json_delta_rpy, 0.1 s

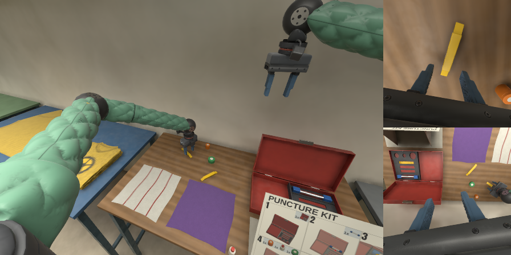R 704 -68 565, 0 0 -100, -25 97 0, 54. L 843 315 42, 0 0 -100, 88 -47 0, 52. Base. Camera 141 32 755, 77 29 -56, 35 -94 0

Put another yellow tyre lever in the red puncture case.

{"right": {"position": {"x": 0.0, "y": 0.3, "z": 0.0}}, "left": {"position": {"x": 4.4, "y": 8.5, "z": -1.1}, "rotation": {"roll": -0.1, "pitch": 0.1, "yaw": -0.5}}}
